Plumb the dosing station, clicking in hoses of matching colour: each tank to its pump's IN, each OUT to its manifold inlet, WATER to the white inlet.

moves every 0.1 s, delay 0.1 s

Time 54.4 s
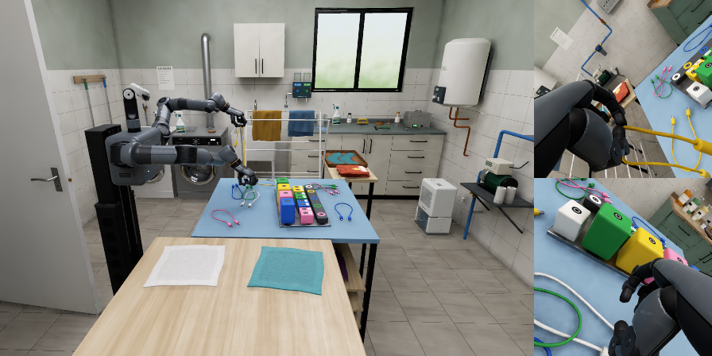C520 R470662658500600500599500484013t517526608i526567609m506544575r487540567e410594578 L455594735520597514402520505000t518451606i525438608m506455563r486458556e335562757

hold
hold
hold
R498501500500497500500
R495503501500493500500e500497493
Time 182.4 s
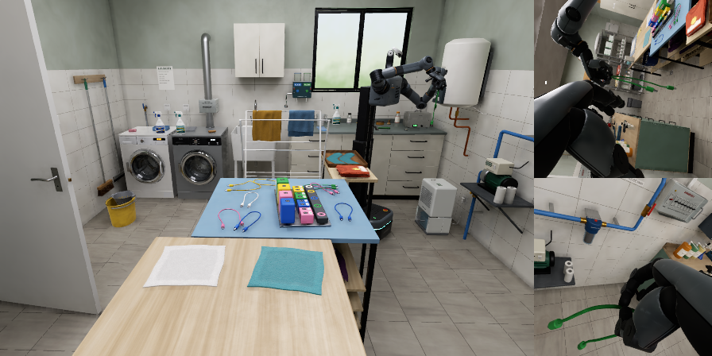C520 R809545845506599513573504432000t518546608i525560608m506545563r486543556e699521855 L851547918531576443568524570096t517513622i529394623m506393625r482393621e860586999

B505500493
B504500494
B504500494
B504500494
B504500494
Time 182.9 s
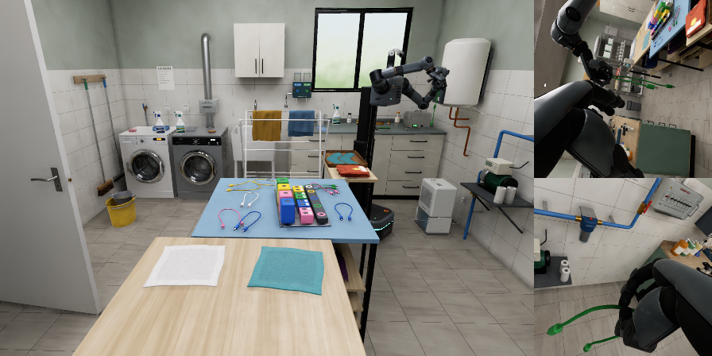C520 R808545842507599513571504430000t518546608i525560608m506545563r486543556e698521855 L851547913530576442569524568096t517513622i529394623m506393625r482393621e863586999

B504500495
B503500496
B503500496
B503500496
B503500496
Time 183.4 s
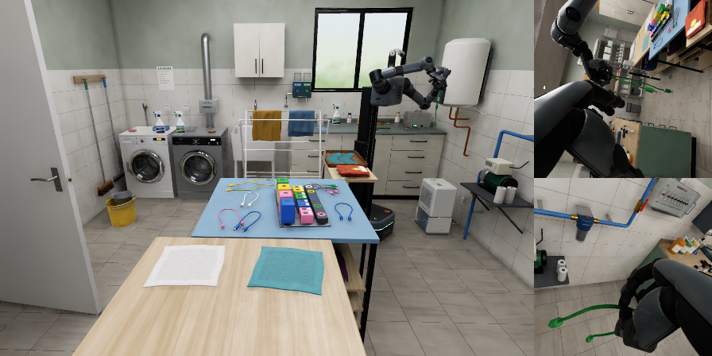C520 R807545839507599513570504429000t518546608i525560608m506545563r486543556e697521854 L852547910529576442571524567096t517513622i529394623m506393625r482393621e865586999

hold
B501500498
B501500498
hold
B501500499
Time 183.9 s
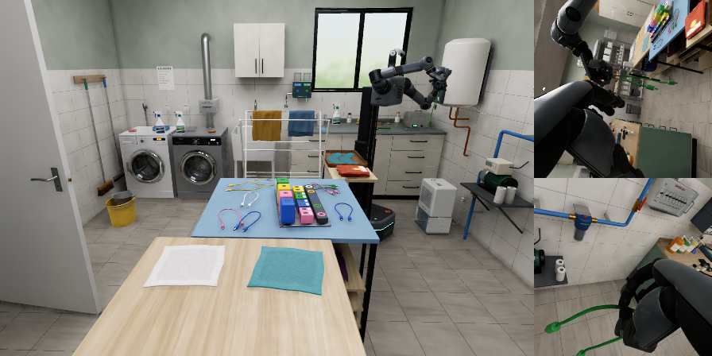C520 R806545838507599513569504428000t518546608i525560608m506545563r486543556e696521854 L852547908528576442571524566096t517513622i529394623m506393625r482393621e866586997

B501500499
B506499492
B516499479
B527499463
R501503493 L502502493 B536498452
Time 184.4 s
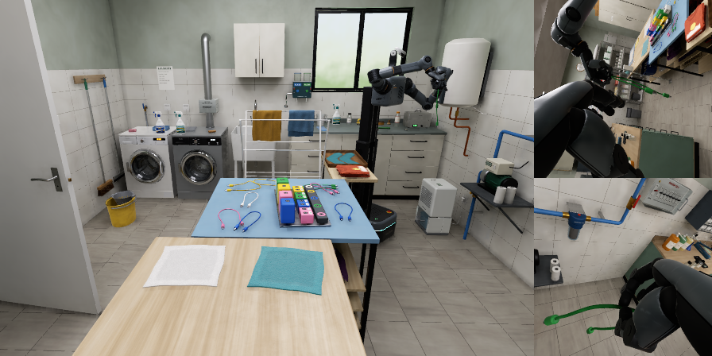C520 R802545834508599512566504425000t518546608i525560608m506545563r486543556e695521853 L851546902526576440574524562096t517513622i529394623m506393625r482393621e869586991

B543497442
L501502492 B548497435
B552497432
R497499500 B553496430
B551496430
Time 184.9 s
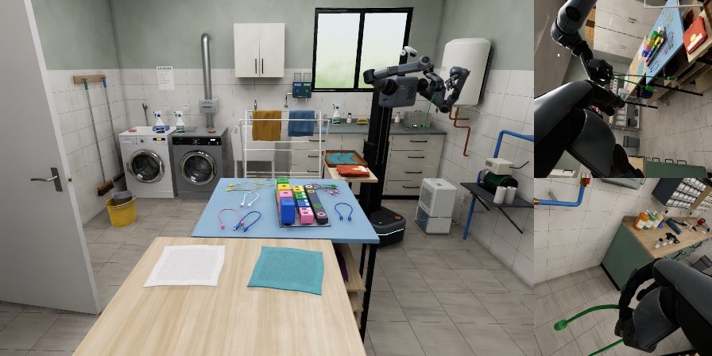C520 R784546804510599510546505411000t518546608i525560608m506545563r486543556e684521851 L847547858511576436587524543096t517513622i529394623m506393625r482393621e884586945

B547497435
B542497445
B534498455
R501498504 B525499467
L500498506 B515499482
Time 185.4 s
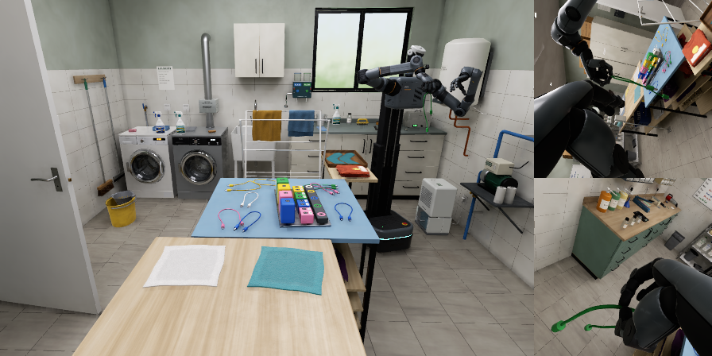C520 R759546781513599508525505403000t518546608i525560608m506545563r486543556e672521851 L834547820496576436594524523096t517513622i529394623m506393625r482393621e889586895

hold
R502497506 L502498507 B500499497
B500499496
B503499493
B504499492
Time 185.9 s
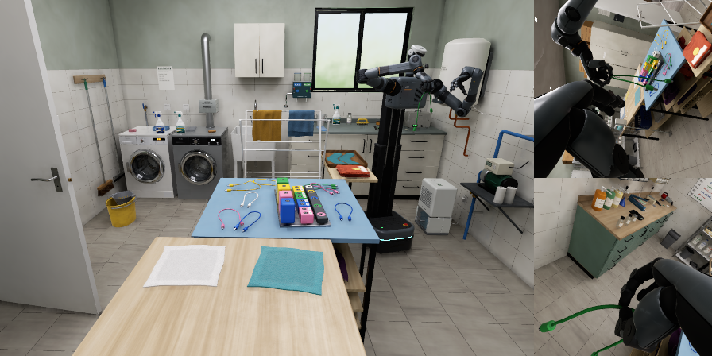C520 R758545782513599507523504403000t518546608i525560608m506545563r486543556e671521850 L833547819495576435595524521096t517513622i529394623m506393625r482393621e889586888

B505499492
B506499492
B507499491
R501499503 L501499503 B507499491
B508499491
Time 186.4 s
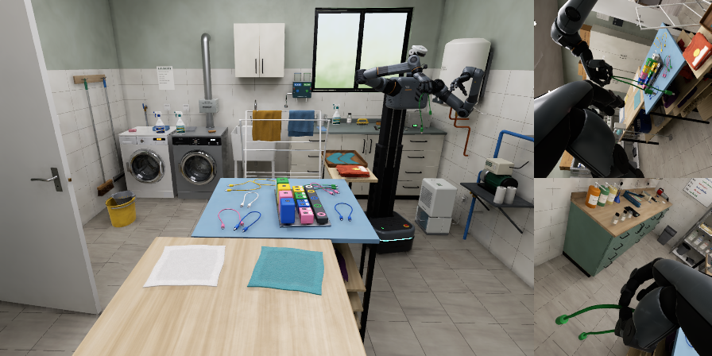C520 R753546778513599507520504402000t518546608i525560608m506545563r486543556e669521850 L829547813493576435595524517096t517513622i529394623m506393625r482393621e888586881

B508499489
B509499488
B510499488
B510499488
B510499488
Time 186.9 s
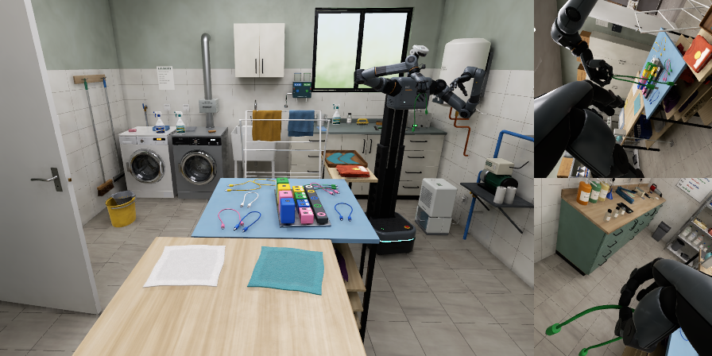C520 R747546775513599506515504401000t518546608i525560608m506545563r486543556e667521851 L825547806490576436596524513096t517513622i529394623m506393625r482393621e887586871

B510499487
B511499486
B511499486
B510499487
B510499488
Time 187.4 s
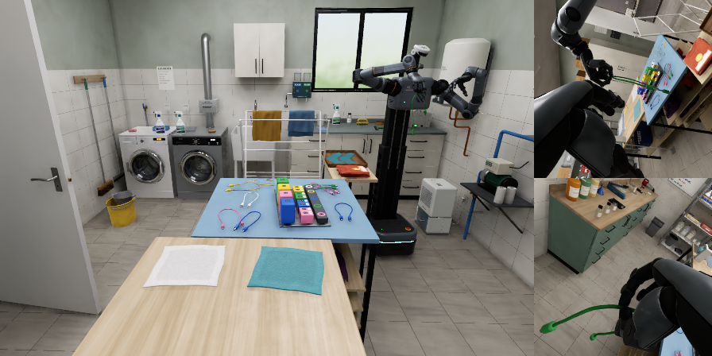C520 R740545771513599506510504401000t518546608i525560608m506545563r486543556e664521851 L820547798486576436597524507096t517513622i529394623m506393625r482393621e886586859

B510499487
B509499487
B509499489
B508499489
B507499490
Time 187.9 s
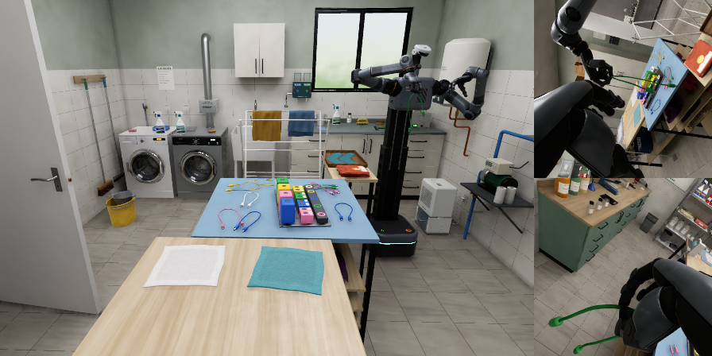C520 R734545768514599505505504400000t518546608i525560608m506545563r486543556e662521852 L814547791483576437597524503096t517513622i529394623m506393625r482393621e883586849

B507499491
B506499491
B505499493
B504499494
B503499494
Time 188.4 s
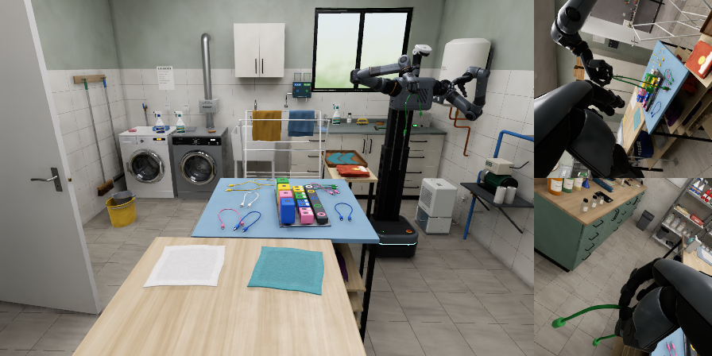C520 R730546766514599505502504400000t518546608i525560608m506545563r486543556e660521852 L811547786481576438597524500096t517513622i529394623m506393625r482393621e882586842

B502499495
hold
hold
B501499498
B502499497
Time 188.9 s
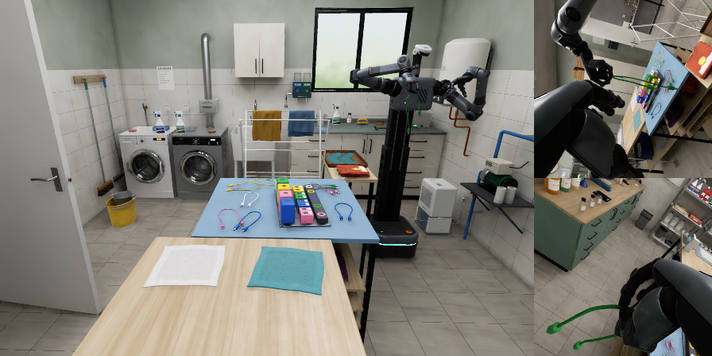C520 R729545766514599504501504400000t518546608i525560608m506545563r486543556e660521852 L810547785481576438597524499096t517513622i529394623m506393625r482393621e881586840

B502499496
B503499496
B504499495
B504499495
B504499495
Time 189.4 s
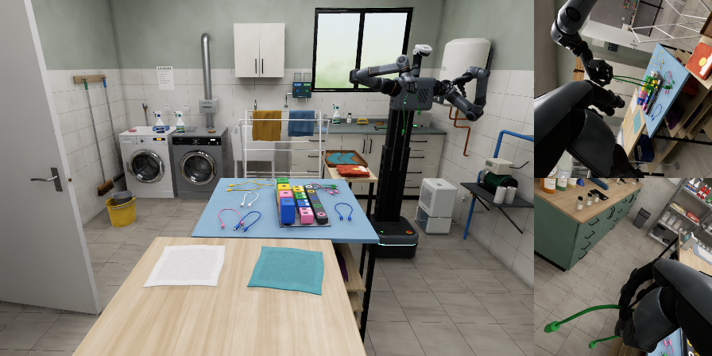C520 R726545765514599504499504400000t518546608i525560608m506545563r486543556e659521853 L808547783479576438597524497096t517513622i529394623m506393625r482393621e880586837

B505499494
B505499494
B505499494
B505499494
B505499494
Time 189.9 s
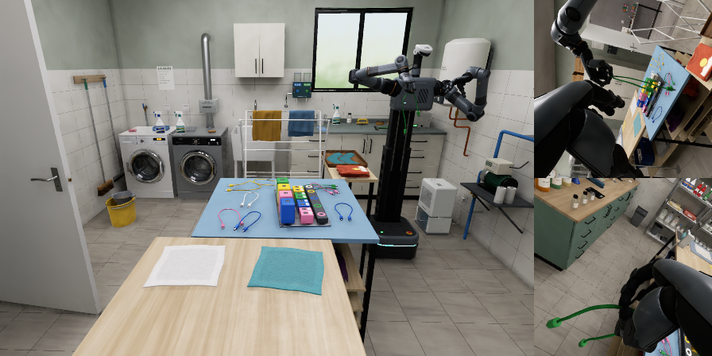C520 R723545764514599504497504400000t518546608i525560608m506545563r486543556e658521853 L805547780478576439597524495096t517513622i529394623m506393625r482393621e878586832

B504499495
B504499495
B503499494
B503499495
B502499497
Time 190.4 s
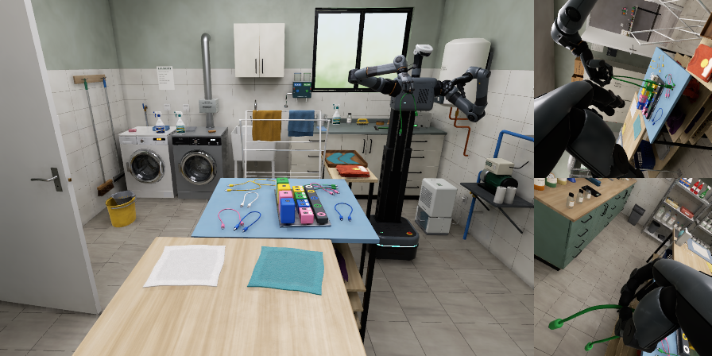C520 R720546763514599504495504400000t518546608i525560608m506545563r486543556e657521854 L803547777477576439597524493096t517513622i529394623m506393625r482393621e877586828

B501499498
B501499499
B506499499
B517499499
B529499502
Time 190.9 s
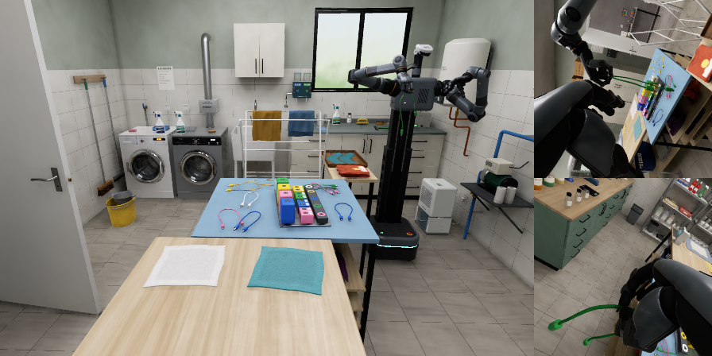C520 R719545762514599503494504400000t518546608i525560608m506545563r486543556e657521853 L801546776476576439597524492096t517513622i529394623m506393625r482393621e876586825

B539500509
B547501513
B554501512
B559501509
B560502508
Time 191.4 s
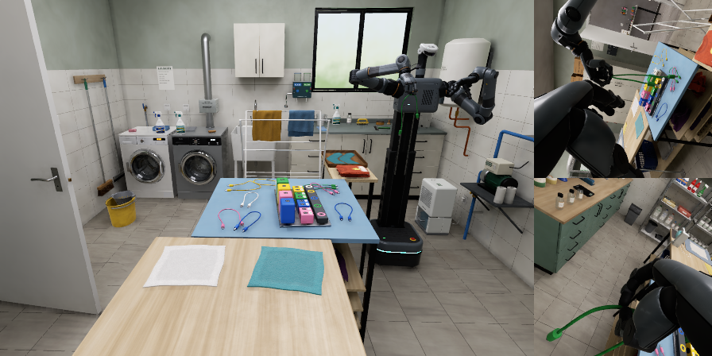C520 R716546737514599503493504400000t518546608i525560608m506545563r486543556e654521833 L798547750476576440597524491096t517513622i529394623m506393625r482393621e874586802

B559502508
B556502506
B550502503
B541502503
B532502501
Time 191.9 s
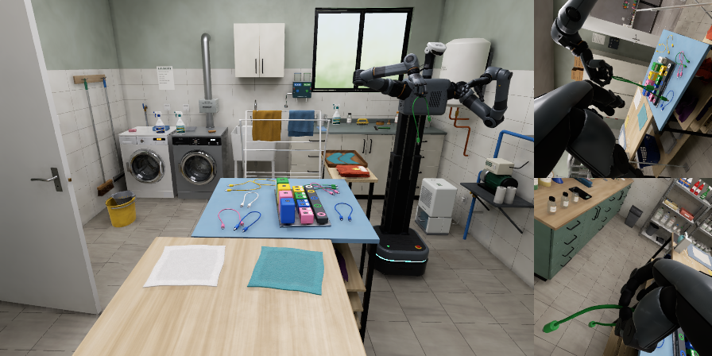C520 R715546705514599504495505400000t518546608i525560608m506545563r486543556e652521800 L797547720477576440597524493096t517513622i529394623m506393625r482393621e872586773

B521502500
B509502498
hold
B500502497
B502502498
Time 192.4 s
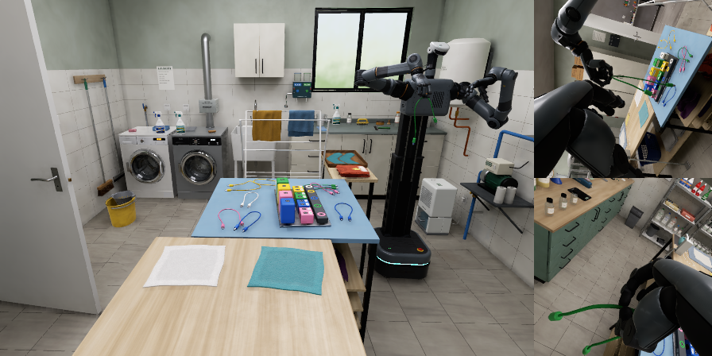C520 R715546698514599504495505400000t518546608i525560608m506545563r486543556e652521789 L798547712477576440597524493096t517513622i529394623m506393625r482393621e871586763

B504502499
B505502499
B505502499
B506502499
B507502499
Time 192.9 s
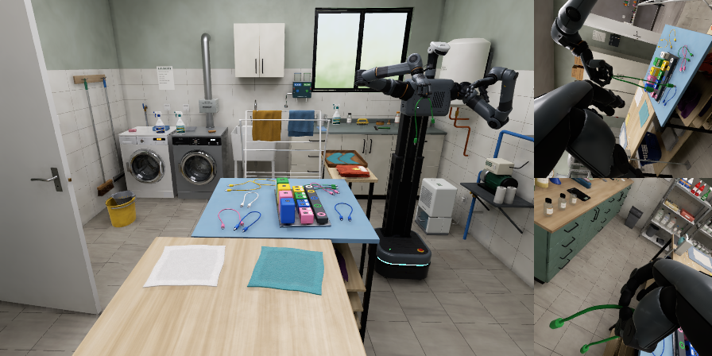C520 R715546696514599504495505400000t518546608i525560608m506545563r486543556e651521788 L797547710477576439597524493096t517513622i529394623m506393625r482393621e871586762

B508502499
B509502498
B509502498
B509502497
B510502498
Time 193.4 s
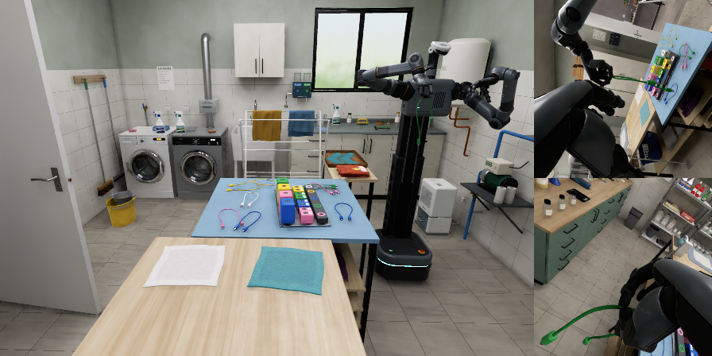C520 R715545692514599504495504400000t518546608i525560608m506545563r486543556e651521783 L797547707477576439597524493096t517513622i529394623m506393625r482393621e871586757

B511502498
B511502497
B510502496
B510501496
B511501496
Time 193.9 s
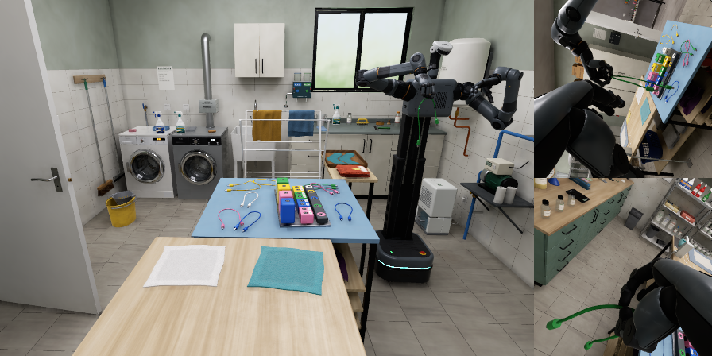C520 R715545686514599504495504400000t518546608i525560608m506545563r486543556e651521777 L797547702477576439597524494096t517513622i529394623m506393625r482393621e871586752

B511501497
B510501497
B509501497
B509501497
B509501498
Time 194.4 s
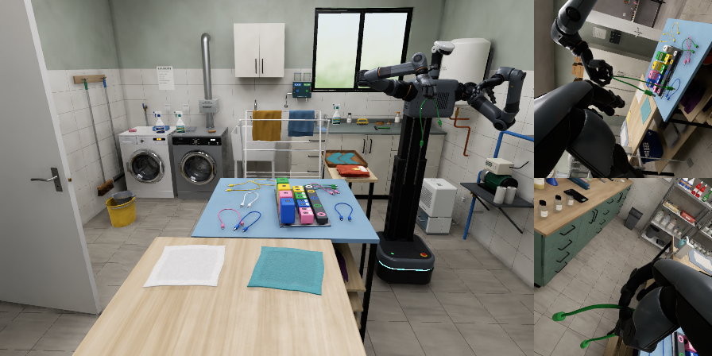C520 R714546681514599504495504400000t518546608i525560608m506545563r486543556e650521772 L796547696477576439597524493096t517513622i529394623m506393625r482393621e870586746

B508501498
B507501498
B506501498
B505501499
B505501499
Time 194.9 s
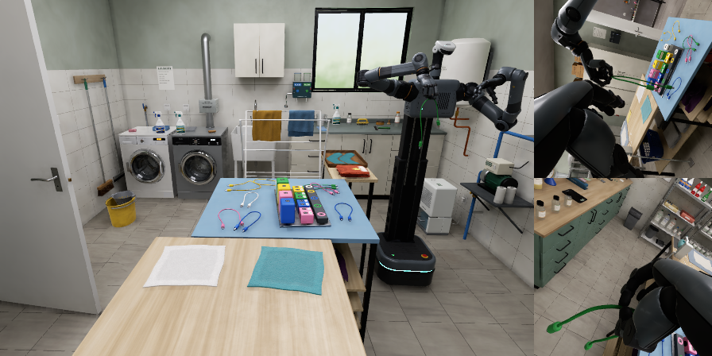C520 R713546676514599504495504400000t518546608i525560608m506545563r486543556e650521768 L796547691477576439597524493096t517513622i529394623m506393625r482393621e870586742

B504501500
B503501500
hold
hold
hold
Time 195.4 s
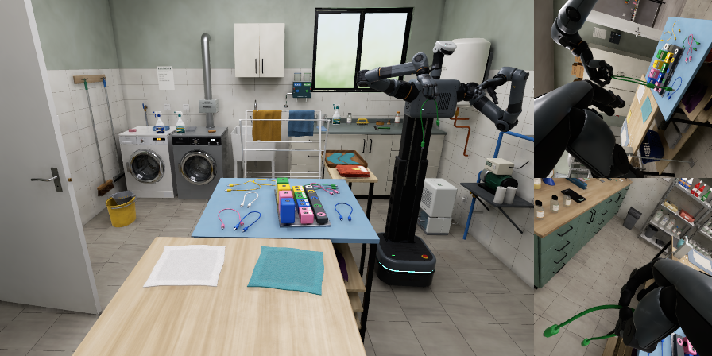C520 R713546675514599504494504400000t518546608i525560608m506545563r486543556e650521766 L795547689476576439597524493096t517513622i529394623m506393625r482393621e869586739

hold
B501501502
hold
B502501501
B502501500
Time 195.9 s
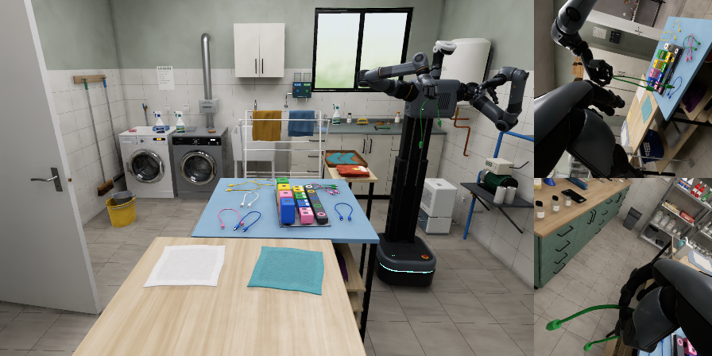C520 R713545675514599504495504400000t518546608i525560608m506545563r486543556e650521766 L796547690477576439597524493096t517513622i529394623m506393625r482393621e870586739

B503501500
B503501499
B503501499
B503501499
B503501499
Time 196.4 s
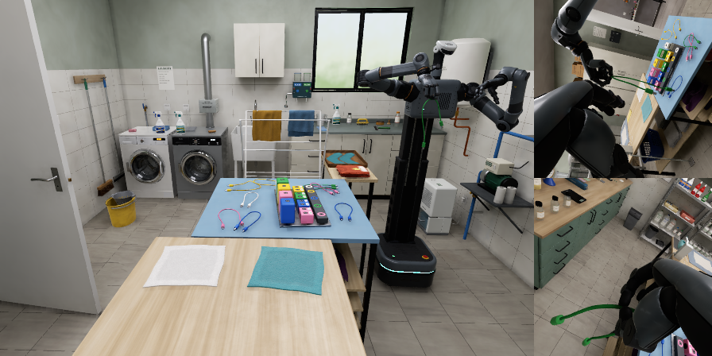C520 R713545673514599504495504400000t518546608i525560608m506545563r486543556e650521764 L796547688477576439597524493096t517513622i529394623m506393625r482393621e870586738

B504501499
B504501499
B504501499
B504501500
B505501500
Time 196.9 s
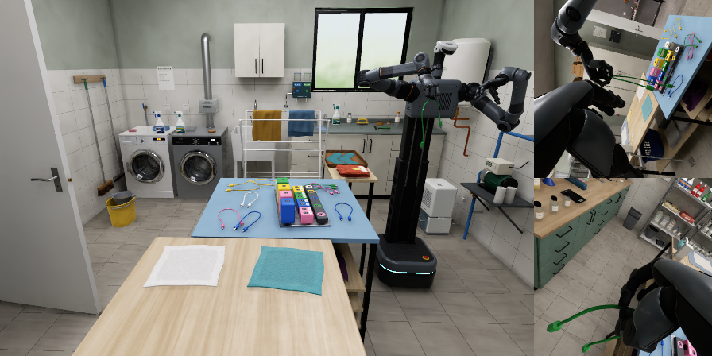C520 R713545671514599504495504400000t518546608i525560608m506545563r486543556e649521762 L795547686477576439597524493096t517513622i529394623m506393625r482393621e869586736

B505501500
B505501499
B505501499
B506501499
B506501500
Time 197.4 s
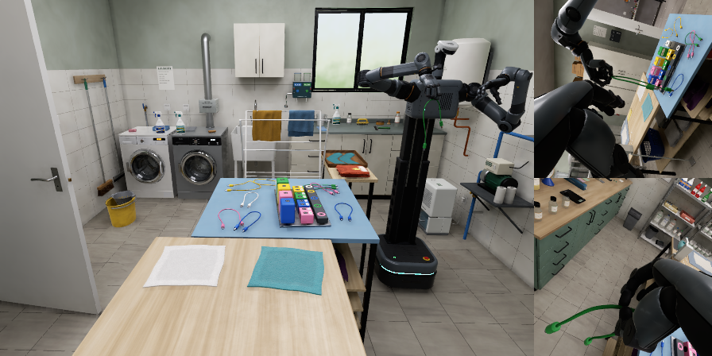C520 R713545668514599504495504400000t518546608i525560608m506545563r486543556e649521759 L795547683477576439597524493096t517513622i529394623m506393625r482393621e869586733

B505501500
B505501499
B505501500
B506501500
B506501500
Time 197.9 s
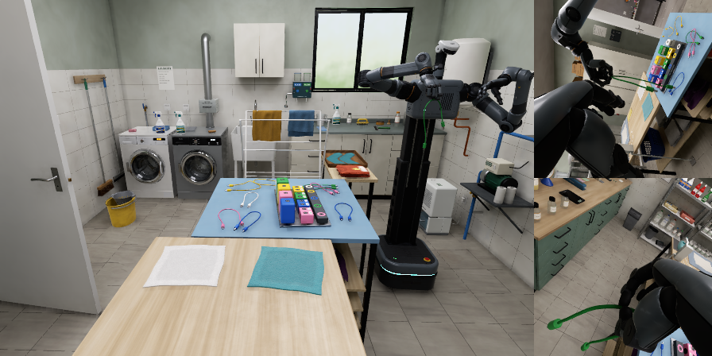C520 R713545665514599504495504400000t518546608i525560608m506545563r486543556e649521757 L795547680477576439597524493096t517513622i529394623m506393625r482393621e869586730

B505501500
B505501499
B505501500
B505501500
B504501500
